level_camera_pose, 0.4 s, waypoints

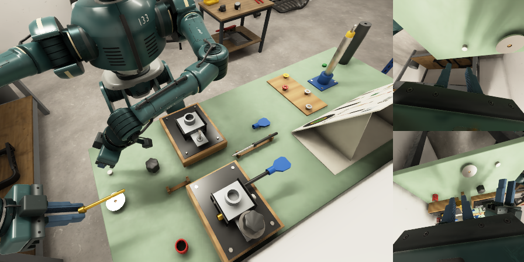R -292 453 120, 51 82 27, -47 0 88, 15. L -306 517 294, -59 80 3, -5 0 -100, 34. Base. Camera 606, -4 80 60, 100 5 0
R427613280551582527453500588015 L424629323441580503495500400034 B500500500

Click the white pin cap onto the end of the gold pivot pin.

R427613280551582527452500588008 L420637321436577503495500400034
